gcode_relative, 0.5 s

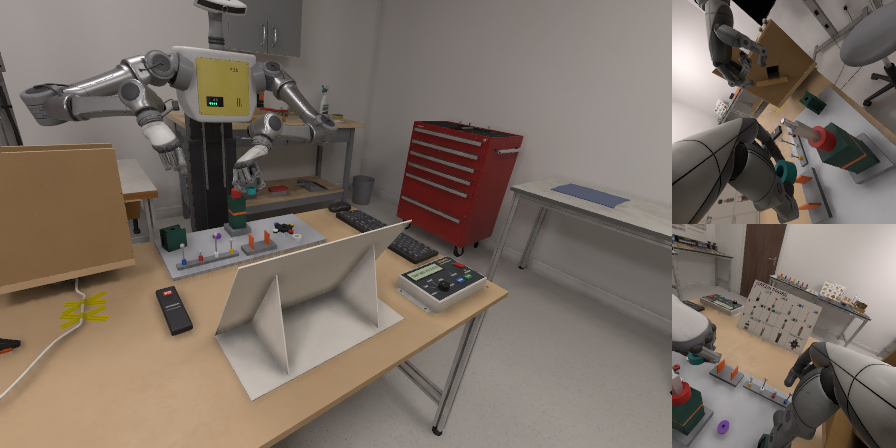R 586 -304 253, 0 26 -97, 100 0 0, 22, tips 15 24 122, 17 77 123, 7 47 80, -11 43 71. L 627 -106 181, 34 6 -94, -20 98 -1, 14, tips 16 -30 122, 18 -72 123, 7 -48 68, -11 -46 60. Base. Camera 1585 -525 557, -70 58 -42, 60 80 10

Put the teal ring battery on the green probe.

T1 G91 G1 X0.0 Y0.0 Z0.0 A0.0 B0.0 C0.0 S22.4
T2 G91 G1 X-36.6 Y-12.6 Z51.3 A-0.2 B0.1 C19.2 S0.1
